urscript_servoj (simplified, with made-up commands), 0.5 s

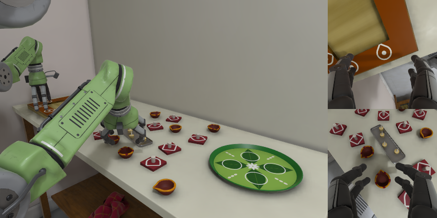R joints -8 -52 62 106 50 -101 93, 419 -71 65, 47 38 -80, 63 -78 0, 65, tips 18 -43 147, 18 38 147, -18 38 146, -18 -38 146. L joints 38 10 62 40 127 140 142, 482 509 67, 4 1 -100, -58 -81 -3, 126, tips 18 74 147, 18 -74 147, -18 -74 147, -18 74 147. Torso joints 620. Base. Camera -45 -538 360, 78 54 -31, 56 -83 -1
right: servoj([-0.1339, -0.9097, 1.0855, 1.8517, 0.8658, -1.7558, 1.6278])
right: rq_move(123)
right: set_thumb([0.018, -0.043, 0.147])
right: set_index([0.018, 0.038, 0.147])
right: set_middle([-0.018, 0.038, 0.146])
right: set_ring([-0.018, -0.038, 0.146])
left: servoj([0.6710, 0.1749, 1.0761, 0.6901, 2.2218, 2.4464, 2.4857])
left: rq_move(0)
left: set_thumb([0.018, 0.074, 0.147])
left: set_index([0.018, -0.074, 0.147])
left: set_middle([-0.018, -0.074, 0.147])
left: set_ring([-0.018, 0.074, 0.147])
set_torso([0.620])
set_base([0.000, 0.000, 0.0000])

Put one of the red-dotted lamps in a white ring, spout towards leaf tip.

right: servoj([-0.1316, -0.9139, 1.0869, 1.8556, 0.8677, -1.7582, 1.6275])
right: rq_move(109)
right: set_thumb([0.018, -0.044, 0.147])
right: set_index([0.018, 0.044, 0.147])
right: set_middle([-0.018, 0.044, 0.147])
right: set_ring([-0.018, -0.044, 0.147])
set_base([0.000, 0.000, 0.0001])
